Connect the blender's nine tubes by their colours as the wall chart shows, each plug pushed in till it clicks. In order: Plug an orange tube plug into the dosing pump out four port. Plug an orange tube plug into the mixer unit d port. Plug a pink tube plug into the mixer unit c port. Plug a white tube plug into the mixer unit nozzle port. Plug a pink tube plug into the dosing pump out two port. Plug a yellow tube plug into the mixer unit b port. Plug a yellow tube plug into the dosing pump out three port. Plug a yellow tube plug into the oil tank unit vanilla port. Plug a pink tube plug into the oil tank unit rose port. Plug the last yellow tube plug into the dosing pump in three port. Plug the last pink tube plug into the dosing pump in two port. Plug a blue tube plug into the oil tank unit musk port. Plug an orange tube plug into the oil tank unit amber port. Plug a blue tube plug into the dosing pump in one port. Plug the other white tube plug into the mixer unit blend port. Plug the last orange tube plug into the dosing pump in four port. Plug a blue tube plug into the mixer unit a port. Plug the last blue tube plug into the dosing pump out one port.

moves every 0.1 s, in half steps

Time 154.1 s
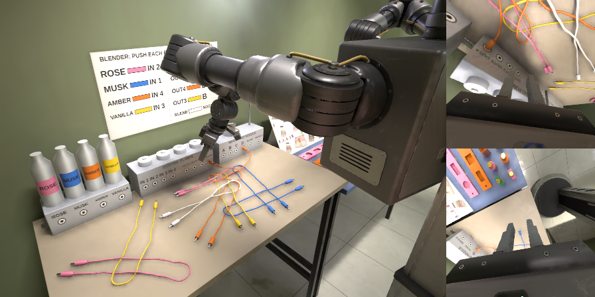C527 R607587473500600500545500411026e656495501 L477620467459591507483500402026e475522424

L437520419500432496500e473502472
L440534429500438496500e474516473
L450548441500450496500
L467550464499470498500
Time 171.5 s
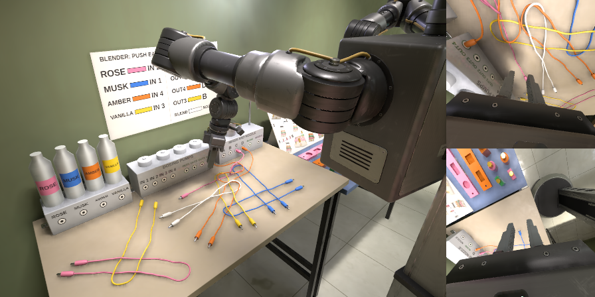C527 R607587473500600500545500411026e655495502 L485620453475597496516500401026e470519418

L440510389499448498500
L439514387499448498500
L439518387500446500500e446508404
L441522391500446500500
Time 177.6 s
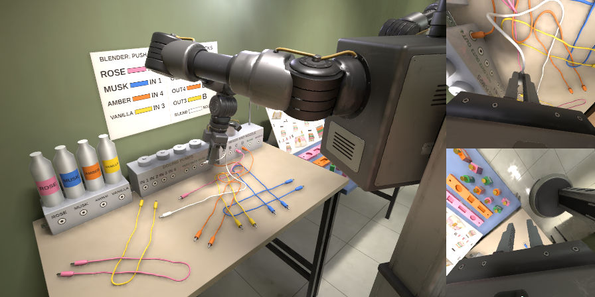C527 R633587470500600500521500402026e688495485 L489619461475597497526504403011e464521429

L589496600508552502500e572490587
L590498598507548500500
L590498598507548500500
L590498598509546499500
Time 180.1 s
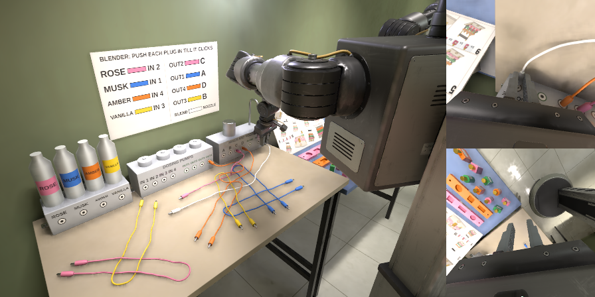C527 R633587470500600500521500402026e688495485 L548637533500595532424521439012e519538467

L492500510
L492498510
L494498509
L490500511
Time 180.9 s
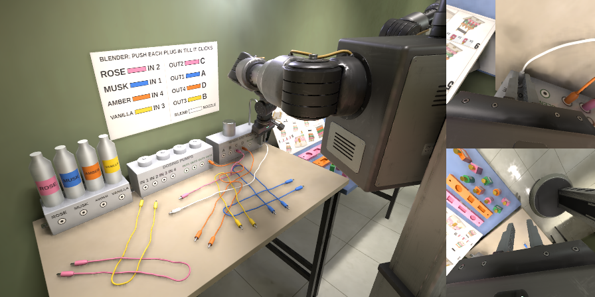C527 R634587469500600500521500402026e688495485 L546637535500595531424520439011e520539467

L484502519
L481502523
L484500519
hold
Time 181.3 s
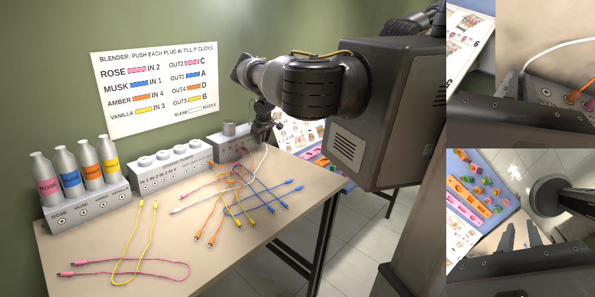C527 R634587469500600500521500402026e688495485 L545637536501595530423520439011e521540467

hold
hold
L492502510505498501514
L498502501
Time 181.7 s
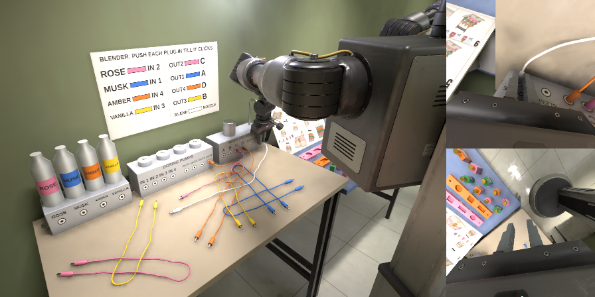C527 R634587469500600500521500402026e688495485 L545637537500595532424521439017e520540467

L500500500
L504496495
L501466490
L495440477
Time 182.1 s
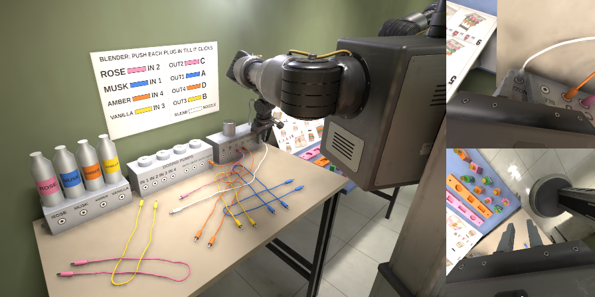C527 R633587470500600500521500402026e688495485 L545633535500594533424521439025e518538467

L475426454500498500500
L449430431498494501500e416426469
L427446414497480502500
L416466404495464503500
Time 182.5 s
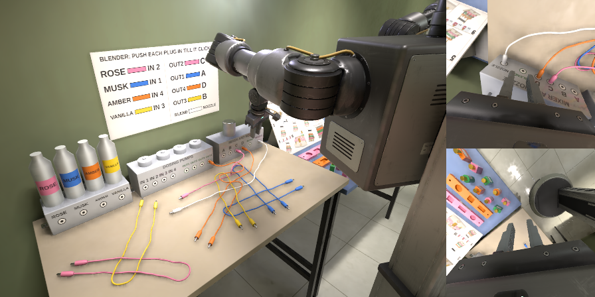C527 R633587470500600500521500402026e688495485 L536621523497595532428520434025e503524461

L412484401495452503500
L409492403492448502500
L408498402492446502500e440488459
L408502402492446502500e445490459
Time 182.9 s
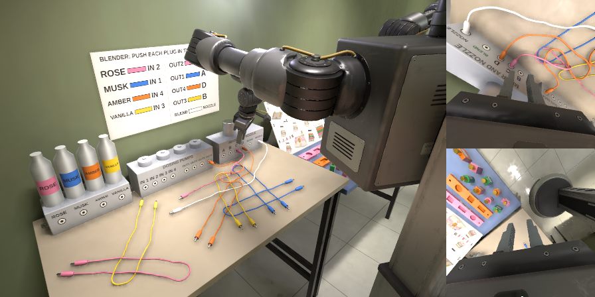C527 R633587470500600500521500402026e688495485 L515618501484596525459516410025e487521452

L407504400489444502500e445494456
L406506398489442502500
L407506400491440501500
L409508401491440501500
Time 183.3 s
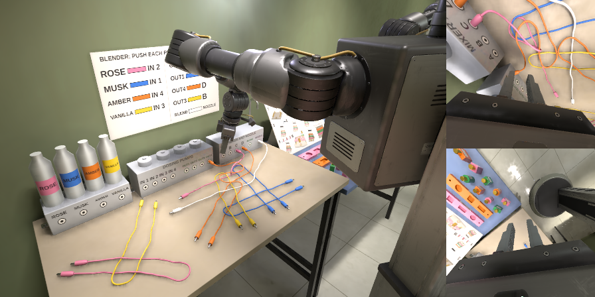C527 R633587470500600500521500402026e688495485 L496619481476597511499511401025e475520442

L409510401490438499500
L412512401492438498500e444508431
L415514402491436496500e445508425
L418518403491434496500e448512422
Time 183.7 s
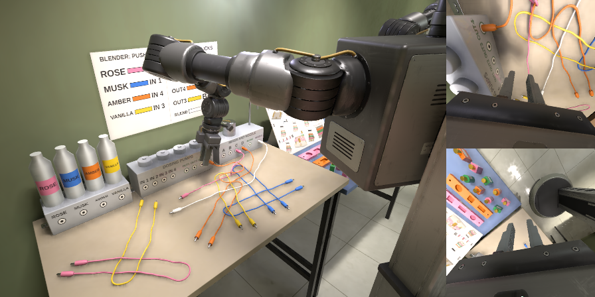C527 R633587470500600500521500402026e688495485 L478622461478597494543504410025e463522427

L422528409492436495500e454520425
L431538420492442495500
L452544445496462498500
L474542469497484499500
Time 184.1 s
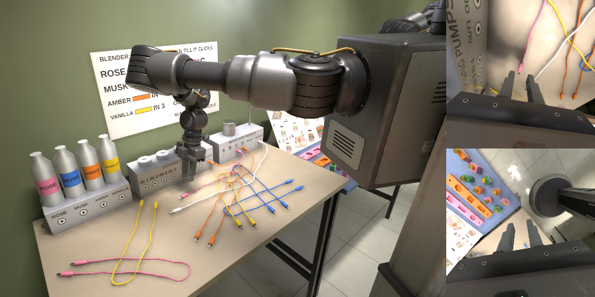C527 R633587470500600500521500402026e688495486 L466630446484597484571500429025e455527414

L491524489
L498508497
L500500500
hold
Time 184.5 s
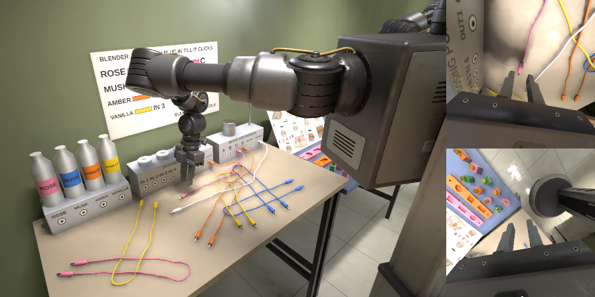C527 R633587470500600500521500402026e687495486 L465632445484597483571499429025e455529413

hold
L499524498498502504500
L497548495494502509500
L493556492494502509500
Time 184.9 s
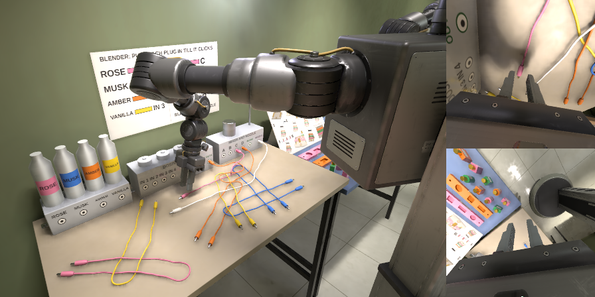C527 R633587470500600500521500402026e688495486 L465637445481596481570500429025e456532417

L490548492496502505500
L493534492
L496522493
L498510497
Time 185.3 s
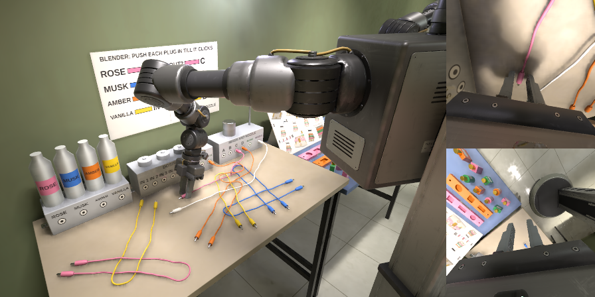C527 R633587470500600500521500402026e687495486 L463645443479596479570500428025e458537419

hold
hold
L500500500498500501474
hold
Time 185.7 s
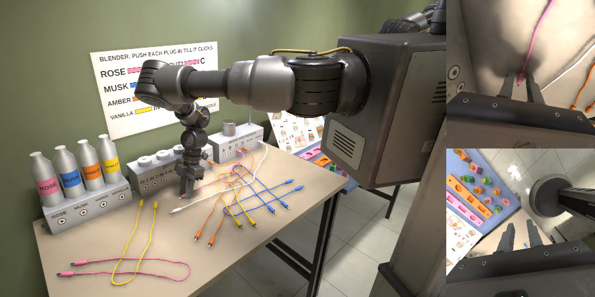C527 R633587470500600500521500402026e687495486 L463645443479596479570500428025e458537419

hold
hold
hold
hold
L501470502500502500500
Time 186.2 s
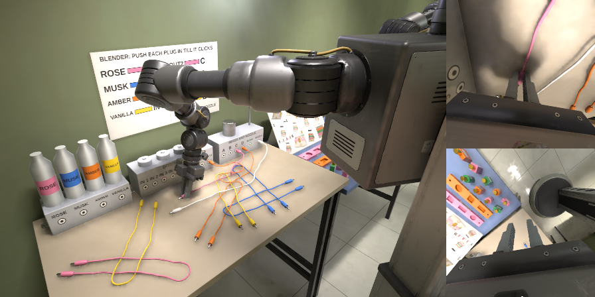C527 R633587470500600500521500402026e688495486 L463645443479595479570499428011e458537419

L503440505500510500500
L508418516502536499500
L514416527500564500500
L522432540498586501500e502456503
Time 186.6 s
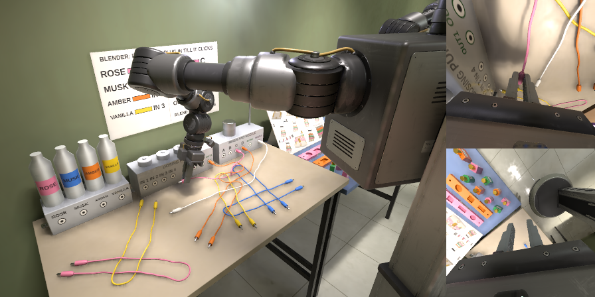C527 R633587470500600500521500402026e687495486 L465629447474596488543500410011e456529416

L528458551499596503500e507470512
L531480556501600502500e505482509
L534490559500602500500e501492502
L535498561500602500500e496508493
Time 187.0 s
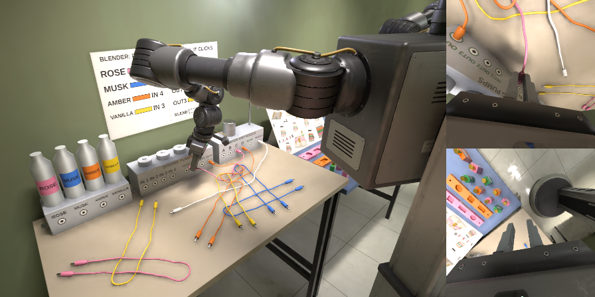C527 R633587470500600500521500402026e688494486 L472624459471595508473499404011e457524418

L532512560500600500500e492526486
L521534558502588499500e491532485
L508552556502574499500e495534491
L497554542502544499500e500532500
